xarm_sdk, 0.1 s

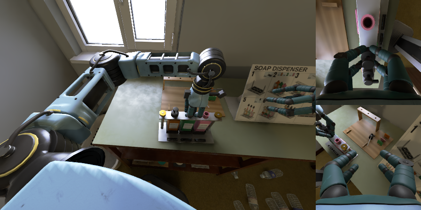R 540 -230 250, 30 70 -64, 91 -41 -2, 50, tips 19 -33 131, 19 33 131, -19 33 131, -19 -33 131. L 425 23 160, -1 0 -100, -92 -40 1, 5, tips 19 9 130, 19 -12 130, -19 -12 130, -19 11 130. Base. Camera 123 32 534, 57 28 -77, 44 -90 0
right.set_servo_cartesian([540.2, -230.3, 249.7, -178.6, -49.9, 65.0])
right.set_gripper_position(383)
right.move_thumb(18.5, -33.4, 131.1)
right.move_index(18.6, 33.2, 131.0)
right.move_middle(-18.6, 33.2, 131.0)
right.move_ring(-18.6, -32.8, 130.7)
left.set_servo_cartesian([424.9, 23.4, 159.5, 179.6, 0.2, -66.7])
left.set_gripper_position(36)
left.move_thumb(19.1, 9.4, 130.1)
left.move_index(18.6, -11.5, 130.1)
left.move_middle(-18.6, -11.5, 129.8)
left.move_ring(-18.6, 10.6, 130.2)
base.move(0.0, 0.0, 0.0)

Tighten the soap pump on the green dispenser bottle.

right.set_servo_cartesian([540.2, -230.2, 249.6, -178.6, -49.8, 65.0])
right.set_gripper_position(386)
right.move_thumb(18.6, -33.0, 130.5)
right.move_index(18.6, 33.7, 130.6)
right.move_middle(-18.6, 33.3, 130.9)
right.move_ring(-18.6, -32.9, 130.7)
left.set_servo_cartesian([424.6, 23.0, 160.0, 179.6, 0.2, -96.1])
left.set_gripper_position(0)
left.move_thumb(18.1, -3.4, 124.2)
left.move_index(18.6, 7.4, 120.1)
left.move_middle(-18.6, 6.4, 120.9)
left.move_ring(-18.6, -8.3, 120.3)
